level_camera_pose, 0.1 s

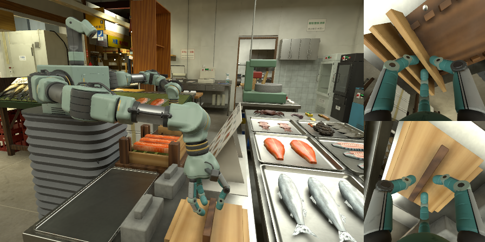R 76 362 523, 20 97 -11, -95 22 23, 40, tips 0 -28 147, 24 14 147, -24 14 147. L -48 374 1344, 0 100 1, -24 1 -97, 25, tips 0 21 147, 18 -10 147, -18 -10 146. Base. Camera 427, 0 24 97, 100 -1 0
R519590381520597489405522523040t500500500i500500500m500500500 L488593586500600501476501403025t500500500i500500500m500500500 B500500500

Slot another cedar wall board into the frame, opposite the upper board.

R519590381520597490405522523040i501501501m500500501 L488594586500600501476501403015t500494500i495503500m504502500
